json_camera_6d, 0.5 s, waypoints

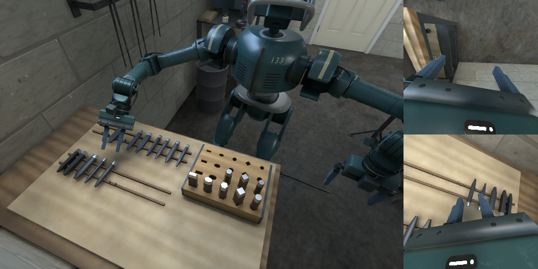R -312 43 691, -26 96 8, -91 -21 -36, 34. L 439 168 599, -2 67 74, 85 40 -35, 110. Base. Camera 664, 1 -67 -74
{"right": {"position": [-0.312, 0.043, 0.691], "rotation": [0.329, 0.169, -0.929, -0.909, -0.212, -0.360], "gripper": 0.034}, "left": {"position": [0.439, 0.168, 0.599], "rotation": [0.530, -0.622, 0.576, 0.848, 0.401, -0.347], "gripper": 0.110}, "base": [0.000, 0.000, 0.000]}

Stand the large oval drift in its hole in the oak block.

{"right": {"position": [-0.410, 0.051, 0.735], "rotation": [-0.247, 0.012, -0.969, -0.933, -0.275, 0.234], "gripper": 0.034}, "left": {"position": [0.439, 0.168, 0.599], "rotation": [0.530, -0.622, 0.576, 0.848, 0.401, -0.348], "gripper": 0.110}, "base": [0.000, 0.000, 0.000]}
